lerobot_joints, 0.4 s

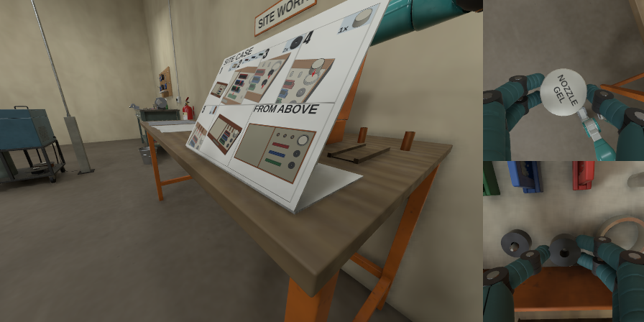R joints 96 99 -75 74 105 -83 88, 503 -569 46, 0 2 -100, 0 -100 -2, 28, tips 0 -23 145, 12 22 146, -12 22 146. L joints 111 73 -38 114 -84 103 -45, 496 173 242, 33 -16 -93, -41 -91 1, 44, tips 0 32 146, 12 -29 146, -12 -30 146. Torso joints 355. Base. Head -34 18. Camera 168 -53 120, 78 -54 -31, -56 -83 0
{"right_j1.pos": 96.5, "right_j2.pos": 99.2, "right_j3.pos": -75.2, "right_j4.pos": 73.8, "right_j5.pos": 105.1, "right_j6.pos": -83.2, "right_j7.pos": 87.9, "right_grip.pos": 22, "right_thumb_x.pos": 0.0, "right_thumb_y.pos": -23.1, "right_thumb_z.pos": 145.2, "right_index_x.pos": 11.5, "right_index_y.pos": 21.8, "right_index_z.pos": 145.5, "right_middle_x.pos": -11.5, "right_middle_y.pos": 22.2, "right_middle_z.pos": 145.9, "left_j1.pos": 110.6, "left_j2.pos": 72.7, "left_j3.pos": -38.3, "left_j4.pos": 114.4, "left_j5.pos": -83.5, "left_j6.pos": 103.4, "left_j7.pos": -44.8, "left_grip.pos": 35, "left_thumb_x.pos": 0.0, "left_thumb_y.pos": 31.8, "left_thumb_z.pos": 145.8, "left_index_x.pos": 11.5, "left_index_y.pos": -29.0, "left_index_z.pos": 146.3, "left_middle_x.pos": -11.5, "left_middle_y.pos": -30.1, "left_middle_z.pos": 146.3, "t1.pos": 354.8, "forward.pos": 0.0, "left.pos": 0.0, "turn_left.pos": 0.0, "pan.pos": -34.4, "tilt.pos": 18.1}

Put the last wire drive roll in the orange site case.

{"right_j1.pos": 95.7, "right_j2.pos": 99.2, "right_j3.pos": -75.4, "right_j4.pos": 74.3, "right_j5.pos": 105.3, "right_j6.pos": -82.1, "right_j7.pos": 88.1, "right_grip.pos": 11, "right_thumb_x.pos": 0.0, "right_thumb_y.pos": -11.0, "right_thumb_z.pos": 141.0, "right_index_x.pos": 11.5, "right_index_y.pos": 12.5, "right_index_z.pos": 142.4, "right_middle_x.pos": -11.5, "right_middle_y.pos": 13.1, "right_middle_z.pos": 143.2, "left_j1.pos": 110.6, "left_j2.pos": 72.7, "left_j3.pos": -38.3, "left_j4.pos": 114.4, "left_j5.pos": -83.5, "left_j6.pos": 103.5, "left_j7.pos": -44.7, "left_grip.pos": 23, "left_thumb_x.pos": 0.0, "left_thumb_y.pos": 15.0, "left_thumb_z.pos": 141.8, "left_index_x.pos": 11.5, "left_index_y.pos": -16.9, "left_index_z.pos": 143.3, "left_middle_x.pos": -11.5, "left_middle_y.pos": -18.0, "left_middle_z.pos": 143.3, "t1.pos": 354.9, "forward.pos": 0.1, "left.pos": 0.1, "turn_left.pos": 0.0, "pan.pos": -34.4, "tilt.pos": 18.1}
